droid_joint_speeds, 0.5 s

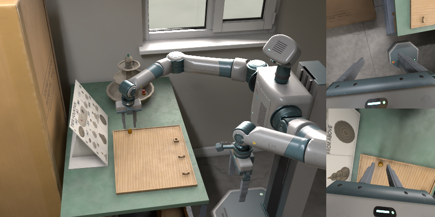R joints 88 29 -93 71 -96 91 127, 738 -254 63, 1 -13 -99, -100 -8 0, 44. L joints 0 116 11 139 116 -77 49, 346 392 233, 0 0 -100, 0 -100 0, 128. Torso joints 642. Base. Camera 757 1366 1321, -10 -81 -58, -99 12 0

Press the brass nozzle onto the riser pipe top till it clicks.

[-0.08, 0.00, -0.02, -0.01, -0.05, -0.08, 0.01, 0.66, 0.00, 0.00, 0.00, 0.00, 0.00, 0.00, 0.00, 0.00, 0.000, 0.000, 0.000, 0.000]
